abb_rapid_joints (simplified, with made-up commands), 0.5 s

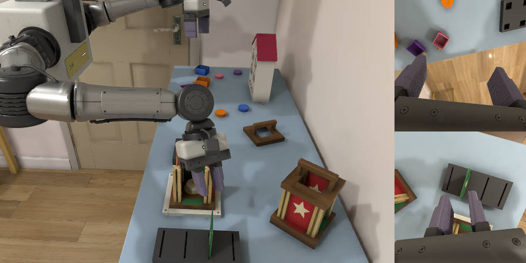R joints 109 65 -114 79 -110 78 80, 582 -603 178, 23 -45 -86, -90 -44 -1, 26. L joints 103 16 -76 85 100 -100 -128, 529 -1 323, 6 -13 -99, -36 -93 10, 94. Torso joints 503. Base. Camera 571 -1062 617, -3 83 -55, 100 5 1
T_ROB_R: MoveAbsJ [109.4,65.0,-114.2,78.9,-110.5,78.2,80.0], v10, fine, tool0;
T_ROB_R: g_MoveTo 25.8;
T_ROB_L: MoveAbsJ [102.5,15.8,-75.9,85.4,100.1,-99.7,-128.5], v10, fine, tool0;
T_ROB_L: g_MoveTo 94.0;
Set_torso [503.3];
Set_base [0.0,0.0,0.0];

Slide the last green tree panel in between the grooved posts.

T_ROB_R: MoveAbsJ [103.6,58.9,-114.1,65.0,-109.0,81.9,93.1], v150, fine, tool0;
Set_base [-0.1,0.0,0.0];
